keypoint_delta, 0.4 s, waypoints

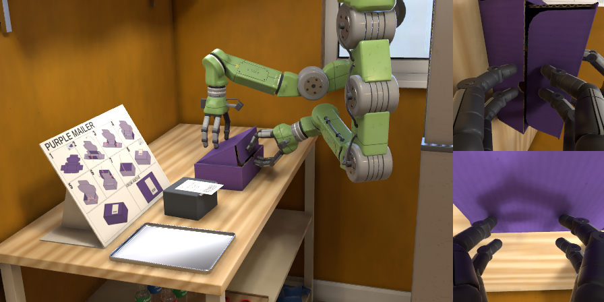R -53 541 1800, -5 100 1, -33 -1 -94, 80, tips 19 -48 147, 18 48 147, -18 47 147, -18 -47 147. L 71 565 1715, -82 49 28, -46 -87 16, 30, tips 18 23 147, 18 -23 147, -18 -22 146, -18 23 147. Base. Camera 656, -1 31 95, 100 4 0

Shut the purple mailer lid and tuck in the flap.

R504506498499500497502501505t500501500i500500500m500500500r500500500 L502514499499498501504505499t500501501i500500500m500500500r500500500
